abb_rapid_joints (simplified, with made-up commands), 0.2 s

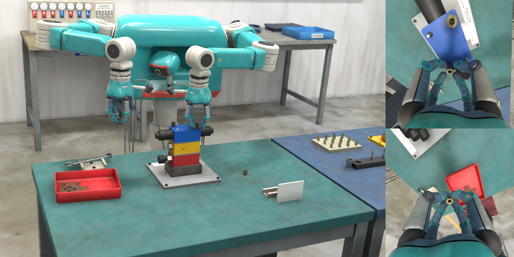R joints 88 51 -75 84 -83 90 -63, 525 -219 208, 0 -1 -100, 41 -91 1, 8, tips 0 -11 123, 11 0 123, 0 10 123, -11 0 122. L joints 87 22 -67 72 86 -96 96, 496 29 180, -1 3 -100, -87 -49 0, 22, tips 0 18 123, 17 0 123, 0 -18 123, -17 0 123. Torso joints 468. Base. Camera 1977 -307 707, -92 20 -34, 19 98 5
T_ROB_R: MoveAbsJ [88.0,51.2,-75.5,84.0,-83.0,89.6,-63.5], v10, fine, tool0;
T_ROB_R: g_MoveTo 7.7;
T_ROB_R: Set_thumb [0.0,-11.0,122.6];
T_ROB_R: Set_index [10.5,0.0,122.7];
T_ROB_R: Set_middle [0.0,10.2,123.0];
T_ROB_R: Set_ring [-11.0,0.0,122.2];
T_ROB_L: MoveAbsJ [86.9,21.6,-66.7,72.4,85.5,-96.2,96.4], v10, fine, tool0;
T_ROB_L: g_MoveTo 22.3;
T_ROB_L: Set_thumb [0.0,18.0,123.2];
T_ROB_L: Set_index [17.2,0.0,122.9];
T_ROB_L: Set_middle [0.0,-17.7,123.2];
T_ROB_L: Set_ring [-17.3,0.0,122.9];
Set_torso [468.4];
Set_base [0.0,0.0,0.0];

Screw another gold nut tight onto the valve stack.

T_ROB_R: g_MoveTo 0.0;
T_ROB_R: Set_thumb [0.0,1.8,114.9];
T_ROB_R: Set_index [-7.5,-2.0,112.7];
T_ROB_R: Set_middle [0.0,-9.3,110.3];
T_ROB_R: Set_ring [7.0,-2.0,112.2];
T_ROB_L: MoveAbsJ [86.0,21.2,-65.3,72.5,84.1,-97.2,126.8], v30, fine, tool0;
T_ROB_L: g_MoveTo 21.8;
T_ROB_L: Set_thumb [0.0,18.1,123.1];
T_ROB_L: Set_index [17.5,0.0,123.0];
T_ROB_L: Set_middle [0.0,-17.6,123.3];
T_ROB_L: Set_ring [-17.4,0.0,122.9];
